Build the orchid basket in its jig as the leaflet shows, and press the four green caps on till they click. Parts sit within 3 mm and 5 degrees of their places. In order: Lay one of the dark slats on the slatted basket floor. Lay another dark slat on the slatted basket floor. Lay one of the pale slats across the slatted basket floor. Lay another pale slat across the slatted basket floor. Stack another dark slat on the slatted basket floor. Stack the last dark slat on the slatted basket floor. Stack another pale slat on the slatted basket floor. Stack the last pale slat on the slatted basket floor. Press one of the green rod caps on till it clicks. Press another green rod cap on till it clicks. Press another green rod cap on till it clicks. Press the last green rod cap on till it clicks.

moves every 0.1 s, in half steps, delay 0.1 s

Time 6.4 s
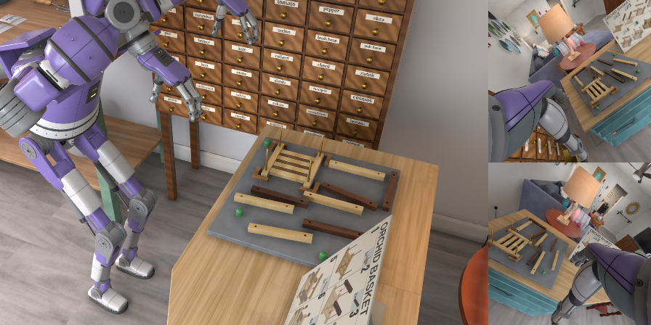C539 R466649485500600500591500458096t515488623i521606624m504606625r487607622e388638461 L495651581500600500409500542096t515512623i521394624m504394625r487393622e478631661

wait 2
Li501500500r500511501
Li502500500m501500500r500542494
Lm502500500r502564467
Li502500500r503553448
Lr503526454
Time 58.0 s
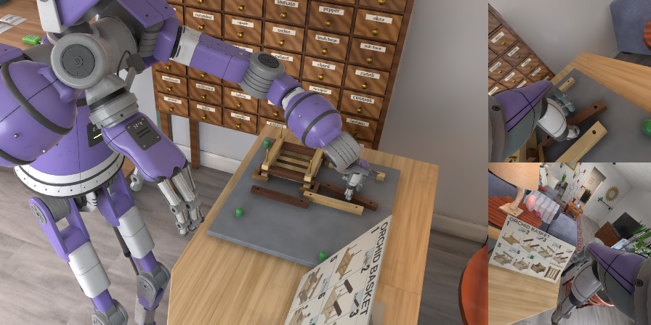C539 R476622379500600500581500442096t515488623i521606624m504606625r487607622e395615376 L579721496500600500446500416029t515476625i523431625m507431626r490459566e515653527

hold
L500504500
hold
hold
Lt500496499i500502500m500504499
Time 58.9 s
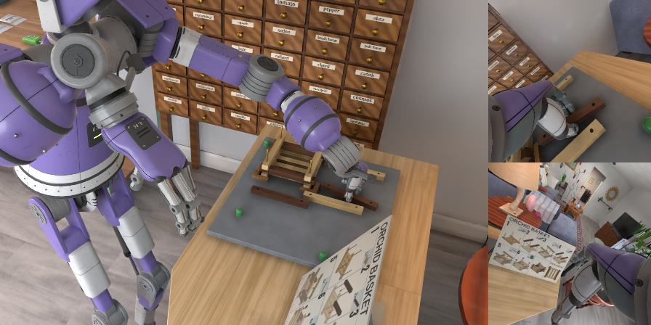C539 R476622379500600500581500442096t515488623i521606624m504606625r487607622e395615376 L579722496500600500446500416019t515470624i523435625m507437625r490459566e515653527

Lt500496500i500504500m500505500
Lt500501500i500505500m499500500
Li500505500m500499500
Lt500498499i500501500m500502499
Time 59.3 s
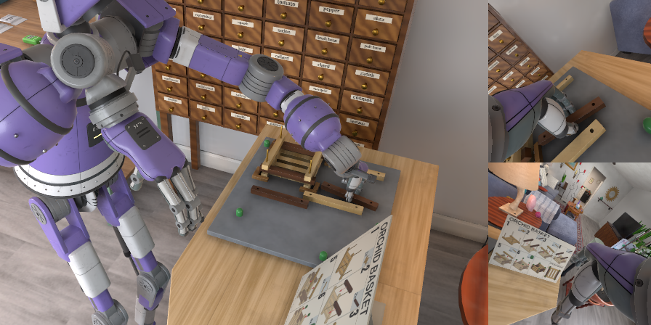C539 R476622379500600500581500442096t515488623i521606624m504606625r487607622e395615376 L579722496500600500446500416016t515471625i524439626m506438626r490459566e515653527

Lt501491498i500501499m500505499r500500499
Lt501485496i499503498m500507497r500500497
Lt501482495i499506498m499508497
L500494500t501484495i499507498r500500497
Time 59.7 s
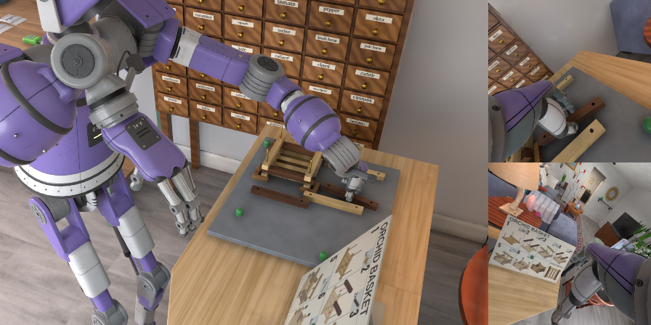C539 R476622379500600500581500442096t515488623i521606624m504606625r487607622e395615376 L579722496500600500446500416013t515468624i524439625m507440625r490459564e515653527

L500470500r500500497
L500438500
L496406501t501486496r500500497
L489392505500498500500
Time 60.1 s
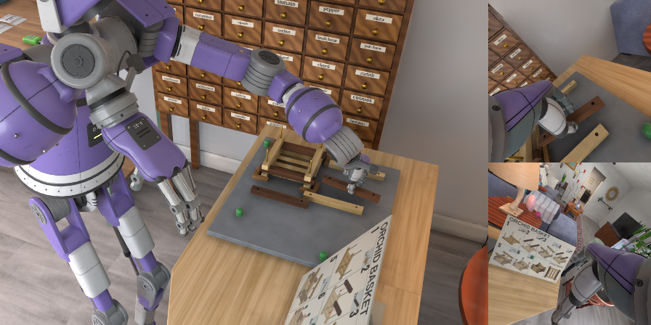C539 R476622379500600500581500442096t515488623i521606624m504606625r487607622e395615376 L578710496500600500446500416013t515467624i524439625m506440626r490459561e516649531

L463402516500494500500m500509496r500499497e509458551
L433428531500490502500
L407460543500486502500e493482577
L392486551500484502500r500499498e489478580
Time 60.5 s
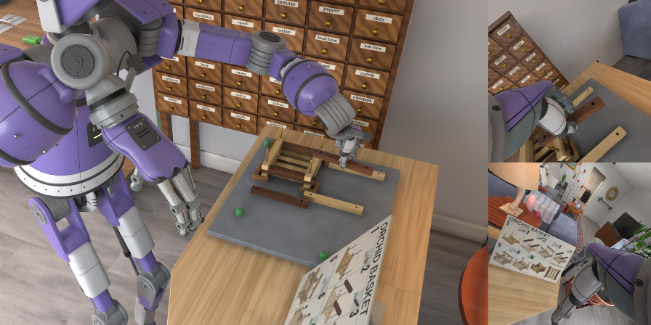C539 R476622379500600500581500442096t515488623i521606624m504606625r487607622e395615376 L569694500501600499451500413013t515468624i524440625m506440625r490458558e517643541

L385498554502484502500e490464574
L387502552503484503500e488460564
L405504544501486504500e486472548
L431506532501488504500e489484533
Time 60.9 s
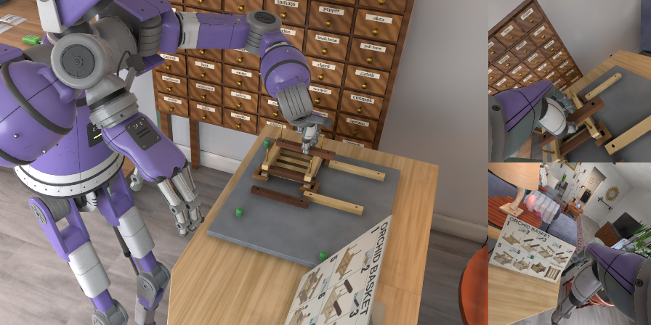C539 R476622379500600500581500442096t515488623i521606624m504606625r487607622e395615376 L545694511501600500460500408013t515468624i524440625m506440625r490458556e515636557

L463506516
L489502505
hold
hold
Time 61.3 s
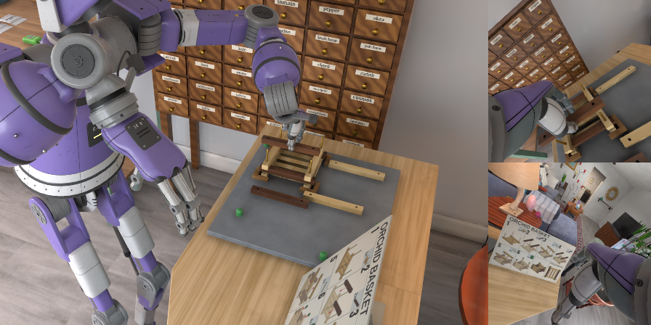C539 R476622379500600500581500442096t515488623i521606624m504606625r487607622e395615376 L538694514500600500464500407013t515468624i524440625m506440625r490458556e513634561

hold
hold
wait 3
L499508496502502500500
L498518492505504497500
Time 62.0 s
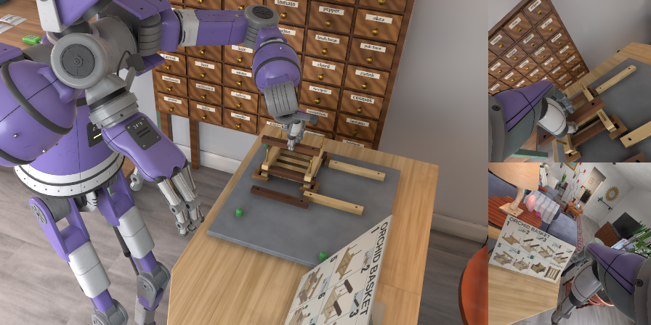C539 R476622379500600500581500442096t515488623i521606624m504606625r487607622e395615376 L538695514500600500464500407013t515468624i524440625m506440625r490458556e513635561

L499520494
L500518498
L500516500
L500516500
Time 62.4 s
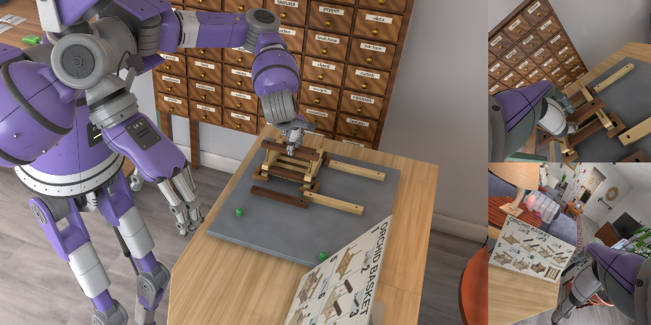C539 R476622379500600500581500442096t515488623i521606624m504606625r487607622e395615376 L538698513501600503462503407013t515468624i524440625m506440625r490458556e514636559

L500516500
L500520500
L500528500
L500536500
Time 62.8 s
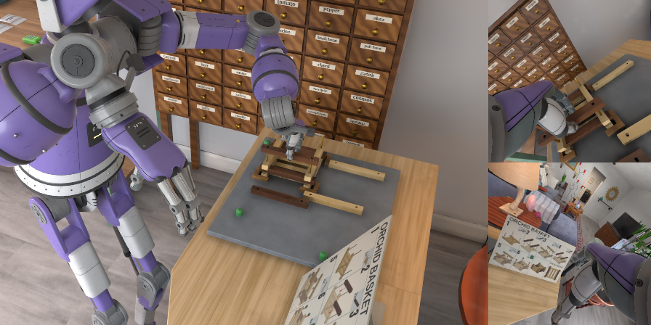C539 R476622379500600500581500442096t515488623i521606624m504606625r487607622e395615376 L538703513501600503462503407013t515468624i524440625m506440625r490458556e514639558

L500538500e503508493
L500534500
L500518500
hold
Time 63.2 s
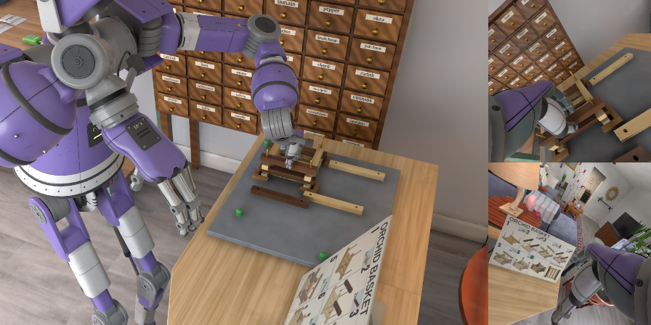C539 R476622379500600500581500442096t515488623i521606624m504606625r487607622e395615376 L538711513501600503463503407013t515468624i524440625m506440625r490458556e514640557

hold
hold
Lt500489497i499505499m500506498r500499500
Lt500496499i500502499m500502499r500499500
L500498500t500501500i500499500m500499500r500501500
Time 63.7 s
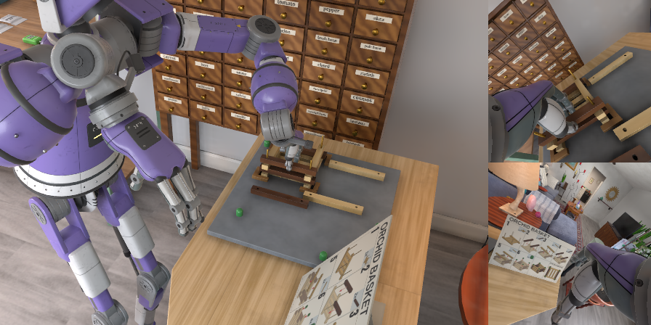C539 R476622379500600500581500442096t515488623i521606624m504606625r487607622e395615376 L538710513501600503462503407013t515468624i524439625m506440625r490457556e514640557

Lt500501500i500499500m500499500r500501500
L500496500t500502500i500498500m500498500
L500492500t500502500i500497500m500498500
L500482500t500506500i500494500m500494500r500500502
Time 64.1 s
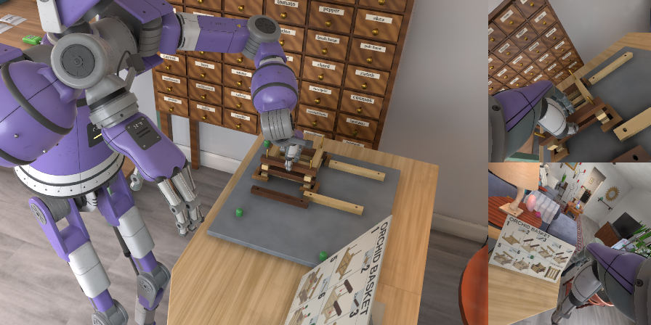C539 R476622379500600500581500442096t515488623i521606624m504606625r487607622e395615376 L538710513501600503462503407017t515470625i524438625m507438626r490458556e514640557

L499472494t500505500m500494500r500501505
L492474471i500496500r500501505
L482484447498498502500r500501506
L478508427497498503500r500501505
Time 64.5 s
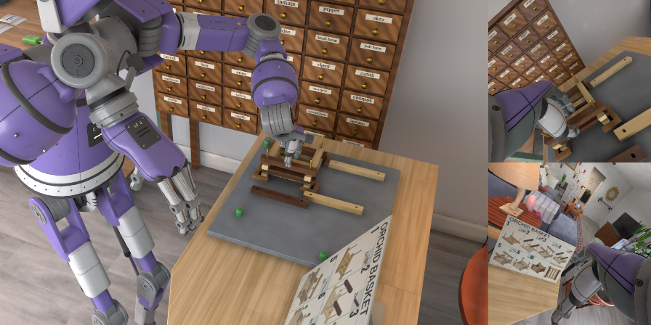C539 R476622379500600500581500442096t515488623i521606624m504606625r487607622e395615376 L536705509501600502462503407028t515475625i524432625m507432626r490459561e515640553

L476530421496498501500r500501504
L481540441498498500500e505522441
L488538464r500500501
L495524485r500500501
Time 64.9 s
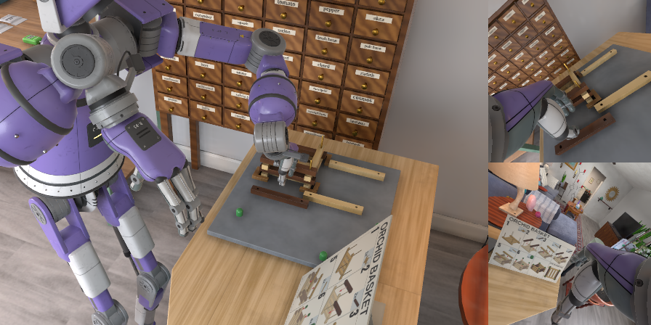C539 R476622379500600500581500442096t515488623i521606624m504606625r487607622e395615376 L532711494500600501464501407029t515476625i524431625m507431626r490460565e517644541

hold
hold
hold
hold
hold
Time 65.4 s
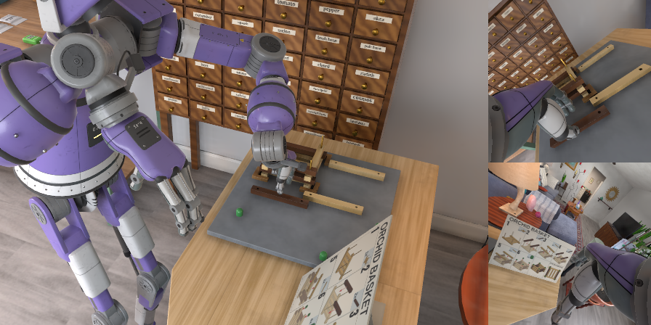C539 R476622379500600500581500442096t515488623i521606624m504606625r487607622e395615376 L532713494500600500464500407029t515476625i524431625m507431626r490460566e517645540

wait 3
L500518498
L500536498
L500540500
L500532500
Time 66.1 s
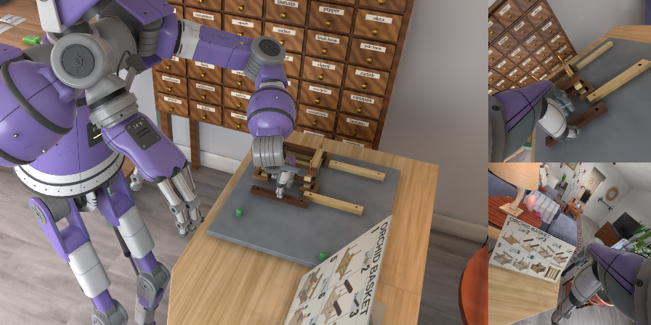C539 R476622379500600500581500442096t515488623i521606624m504606625r487607622e395615376 L532719493500600501464501407029t515476625i524431625m507431626r490460566e516648539

L500522498
L498516500
hold
L500502500
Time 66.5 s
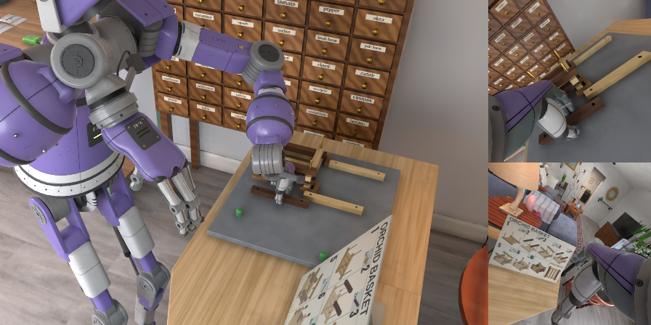C539 R476622379500600500581500442096t515488623i521606624m504606625r487607622e395615376 L532723493500600501464500407029t515476625i524431625m507431626r490460566e516650538

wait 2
Lt500494500i500505500m500506500
hold
Li500505500m500506500
Lt500495500i500505500m500506500
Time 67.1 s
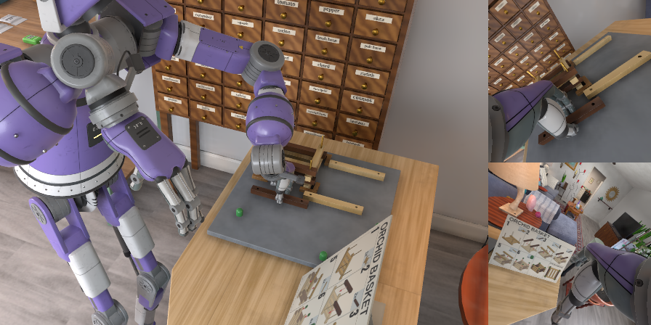C539 R476622379500600500581500442096t515488623i521606624m504606625r487607622e395615376 L532722493500600500464500407018t515470625i524436625m507437626r490460566e516650538

Lt500495500i500505500m500506500
Lt500498500i500505500m500502499
Lt500497499i500501500m499503499
Lt501491497i499503498m499505497r500500499
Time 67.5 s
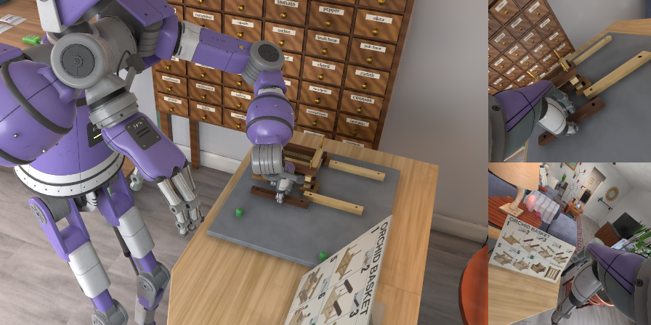C539 R476622379500600500581500442096t515488623i521606624m504606625r487607622e395615376 L532722493500600500464500407015t515470625i524439626m507439626r490460566e516650538

Lt501485496i499505498m499508497r500500497
Lt501483494i498507497m500509496
L500484500t501484495r500500497
L500454502r500500497
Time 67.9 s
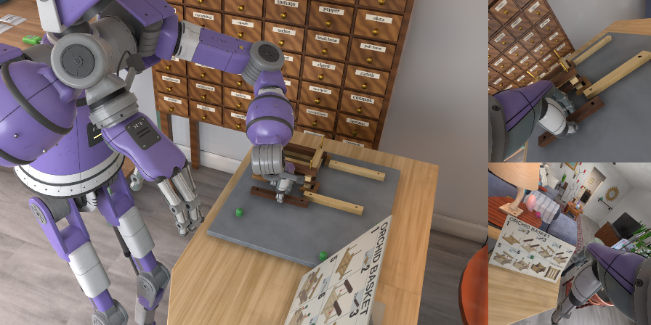C539 R476622379500600500581500442096t515488623i521606624m504606625r487607622e395615376 L532721493500600500464500407013t515468624i523439625m507440626r490460563e516649538

L507424515e508460527
L514406536r500500497e508438547
L522404561e503430567
L526418582r500499497e490442582
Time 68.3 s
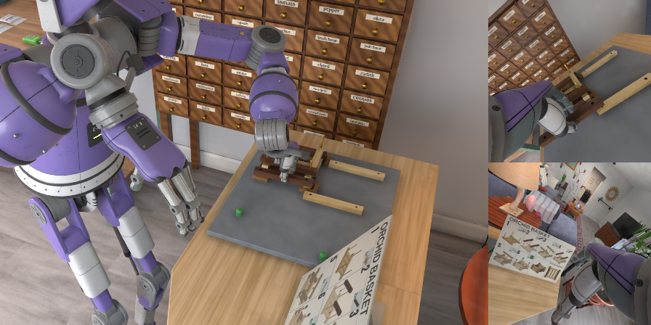C539 R476622379500600500581500442096t515488623i521606624m504606625r487607622e395615376 L534702501501600500464500407013t515468624i523439625m507440626r490460560e517638548

L534444597e478460593
L539472610e465474600
L540494616r500499498e457484593
L542496616500498500500
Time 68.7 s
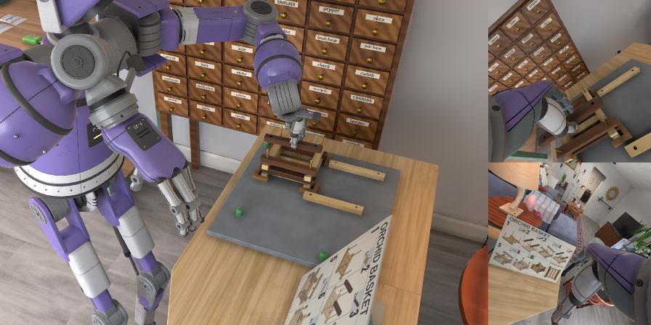C539 R476622379500600500581500442096t515488623i521606624m504606625r487607622e395615376 L542695524500600500464500407013t515468624i523439625m507440626r490459557e510631569

L538498604
L529498584t500485495r500499499
L520498555
L509500523
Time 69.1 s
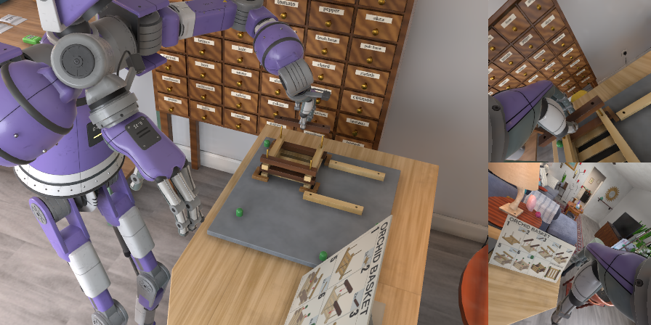C539 R476622379500600500581500442096t515488623i521606624m504606625r487607622e395615376 L549695542500600500465500406013t515468624i523439625m507440626r490457556e502629581

hold
hold
hold
hold
hold
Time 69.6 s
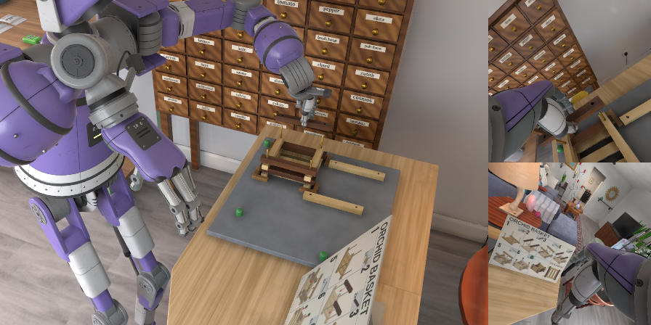C539 R476622379500600500581500442096t515488623i521606624m504606625r487607622e395615376 L549695543500600500465500406013t515468624i523440625m507440626r490457556e502629581

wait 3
L499508496504504501500
L498516492506506501500
L501520494504504501500
L502518498
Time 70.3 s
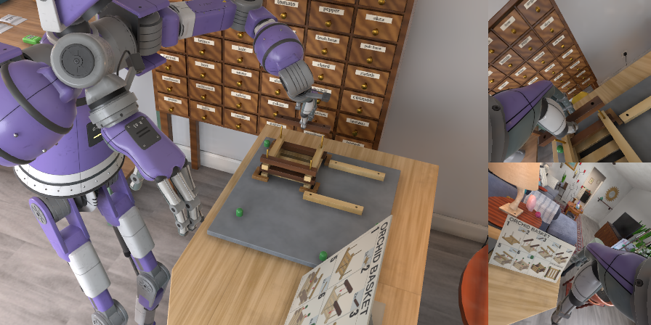C539 R476622379500600500581500442096t515488623i521606624m504606625r487607622e395615376 L549697542499600503462502407013t515468624i523440625m507440626r490457556e503630579

L500516500
L500514500
L500516500
L500520500
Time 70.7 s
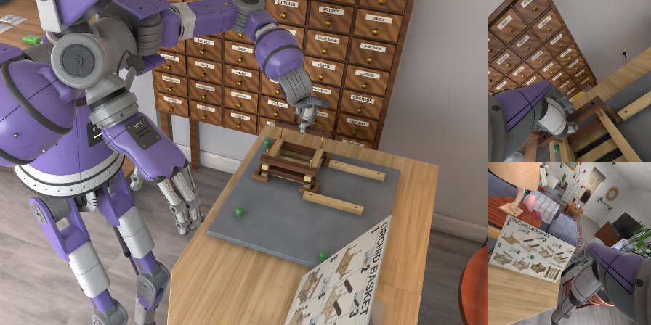C539 R476622379500600500581500442096t515488623i521606624m504606625r487607622e395615376 L549700542499600503462503408013t515468624i523440625m507440626r490457556e503631578

L500528500
L500538500
L500540500
L500532500
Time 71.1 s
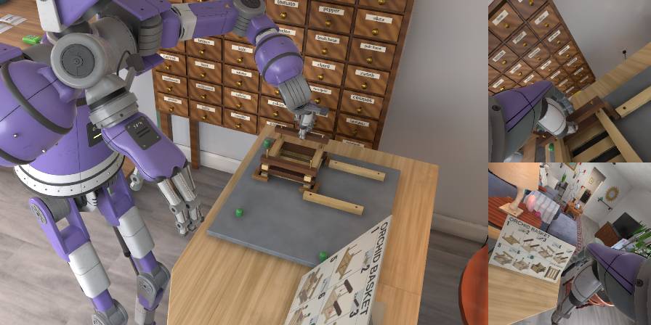C539 R476622379500600500581500442096t515488623i521606624m504606625r487607622e395615376 L549707542499600503462503408013t515468624i523440625m507440626r490457556e504633577

L500518500
hold
hold
L500500500t500488497i500505499m499507498
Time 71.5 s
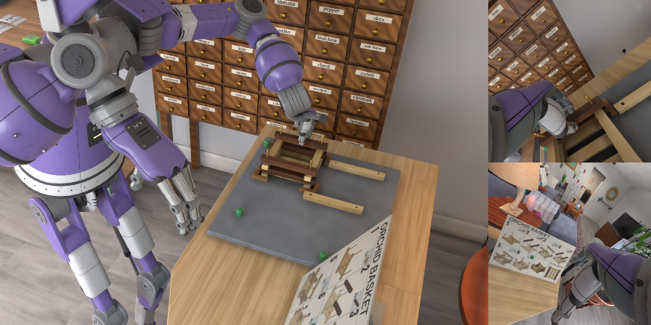C539 R476622379500600500581500442096t515488623i521606624m504606625r487607622e395615376 L549711542499600503462503408013t515468624i523440625m507440626r490457556e505634576

L500498500t500496499i500502500m500502499
Lt500501500i500499500m500499500
Lt500501500
L500498500t500502500i500498500m500498500
L500494500t500502500i500497500m500498500
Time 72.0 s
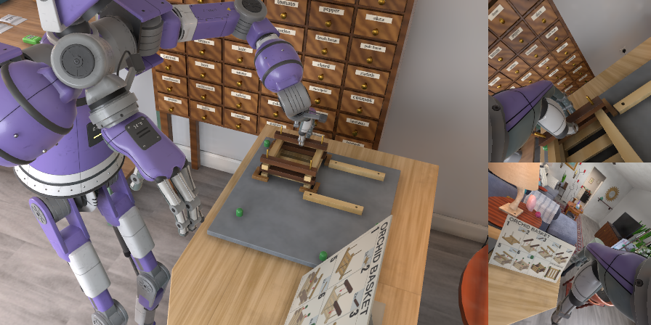C539 R476622379500600500581500442096t515488623i521606624m504606625r487607622e395615376 L549710542499600503462503408017t515470625i523438625m507438626r490457556e505634576

L500480500t500505500i500494500m500493500r500501502
L505470497r500501505
L535474484m500495499r500501506e516490480
L569484468498498500500r500501505
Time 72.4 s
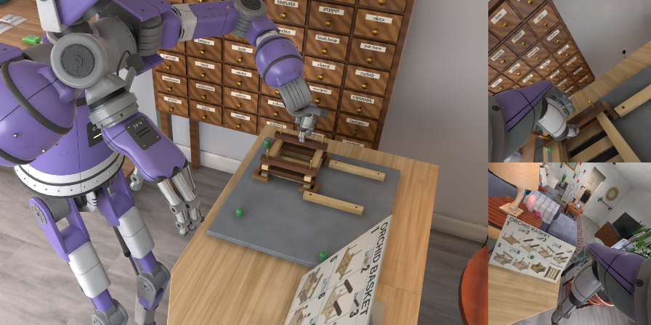C539 R475622379500600500581500442096t515488623i521606624m504606625r487607622e395615376 L552705540499600503462502407027t515475625i524432625m507432626r490458560e506632575

L597496456498498498500i500499500r500501505
L610506449498498498500r500501504
L610522449
L604536452498498498500m499500500r500500502
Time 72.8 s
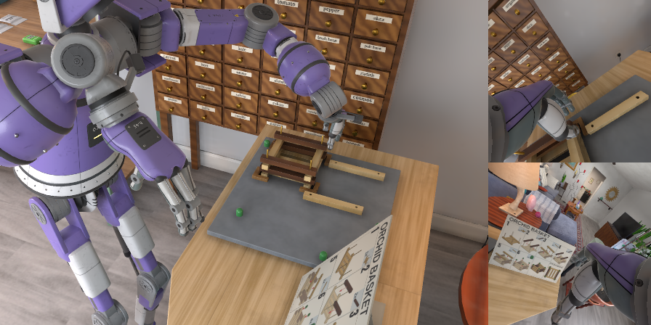C539 R476622379500600500581500442096t515488623i521606624m504606625r487607622e395615376 L574707530499600501464501407028t515475625i524431625m507431625r490460565e515636557

L585538461
L565530469499500496500
L535516484
L511506495
